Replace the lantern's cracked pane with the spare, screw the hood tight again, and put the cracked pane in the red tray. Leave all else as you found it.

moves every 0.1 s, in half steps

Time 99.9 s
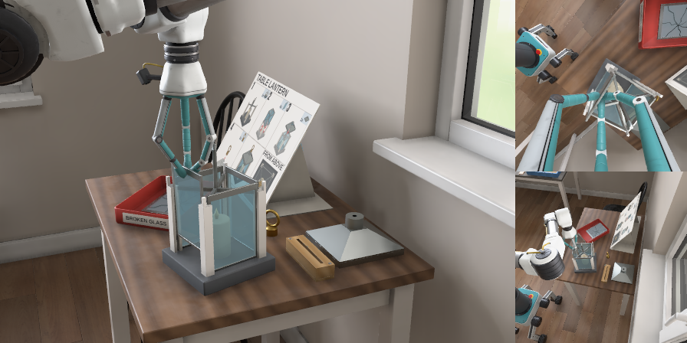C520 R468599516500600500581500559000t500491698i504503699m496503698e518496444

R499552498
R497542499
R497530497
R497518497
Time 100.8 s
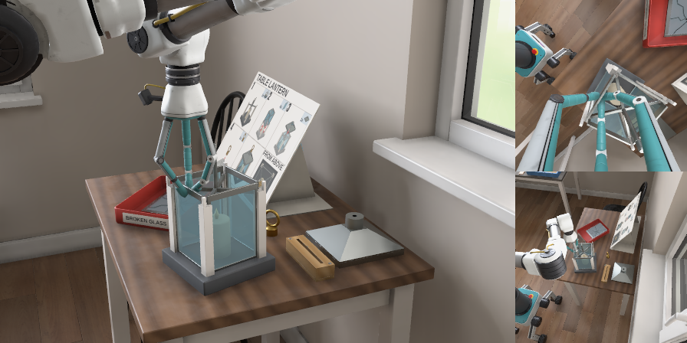C520 R468607516500600500581500559000t500491699i504503699m496503698e518500446

R497498499t500506498i492495497m508495497
Rt500499500i499500500m500500501
R497496499i501500500m499500500
R497492497t500499500i501501500m499501500
R497474497t500499500i502501500m499501499
R499450496t500498500i502501500m498501500
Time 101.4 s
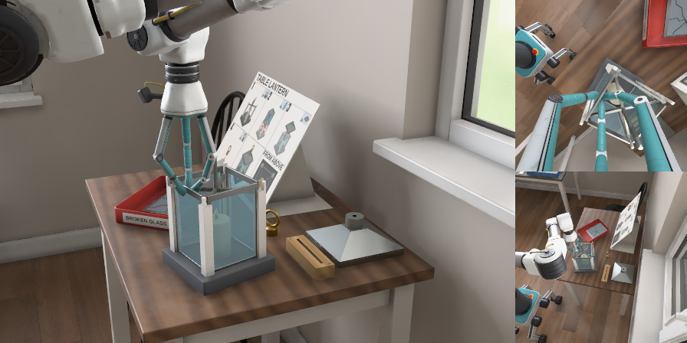C520 R468605516500600500581500559006t500488699i506505699m493505699e518500446

R502418499500498500500t500491500i510505500m490505500
R508394500500496500500t500486500i515508500m486507500
R523382506500494500500t500483500i517509500m483509500
R539384511500492500500i512506500
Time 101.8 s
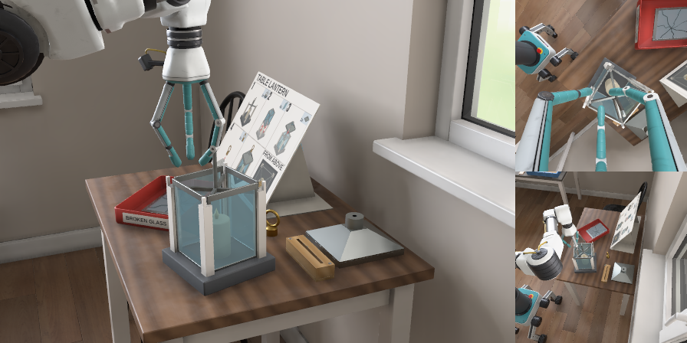C520 R469591517500600500580500560037t500473699i521513699m479512699e517493442

R563410520498492501500t500495501e501476470
R584442526498490501500e502488479
R602480533498490501500m499501500
R614508538500490500500
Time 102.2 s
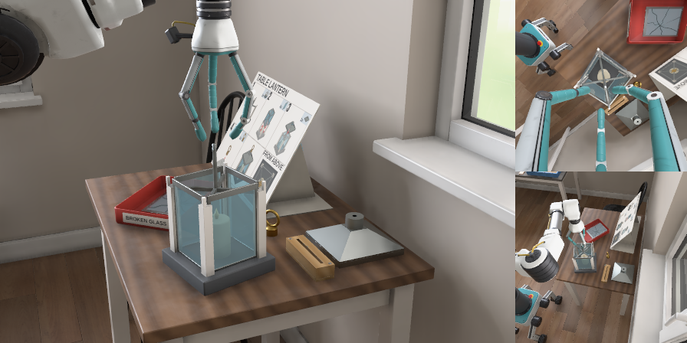C520 R484580522499600500576501565050t500468700i527515699m473516699e517490438

R621532540499490498500
R621548540501488497500
R619558538501488497500
R616564537501486497500
